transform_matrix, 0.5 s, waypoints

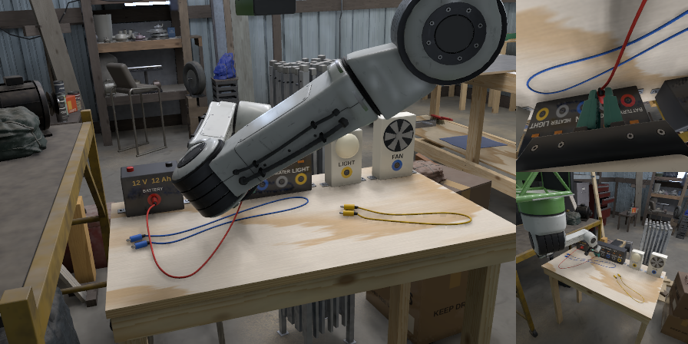R 906 117 893, 50 -1 -87, 2 100 0, 12. Base. Camera -174 363 1318, 91 -23 -33, -26 -96 -5
matrix: -0.866 0.017 0.499 0.906 0.013 1.000 -0.011 0.117 -0.499 -0.003 -0.867 0.893; gripper: 0.012
base: 0.000 0.000 0.000

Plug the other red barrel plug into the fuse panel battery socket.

matrix: -0.865 0.000 0.502 0.917 0.002 1.000 0.004 0.124 -0.502 0.005 -0.865 0.889; gripper: 0.000
